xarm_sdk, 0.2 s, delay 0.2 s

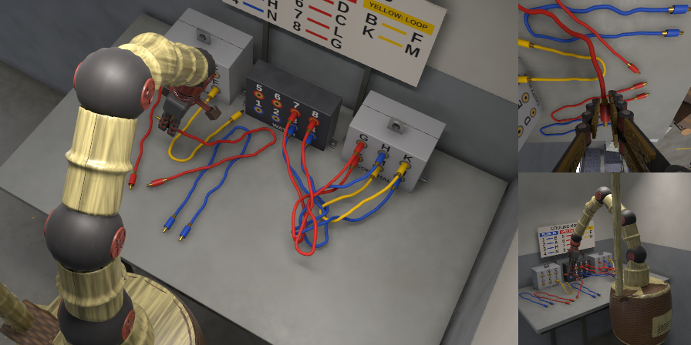R 541 213 171, -4 32 -95, -100 -5 2, 15. Base. Camera -112 -385 1450, 44 23 -87, 50 -86 2
arm.set_servo_cartesian([541.3, 213.0, 170.8, 178.8, 18.5, -87.3])
arm.set_gripper_position(97)
base.move(0.0, 0.0, 0.0)

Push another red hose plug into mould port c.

arm.set_servo_cartesian([601.3, 219.1, 170.3, 179.2, 14.0, -126.5])
arm.set_gripper_position(0)
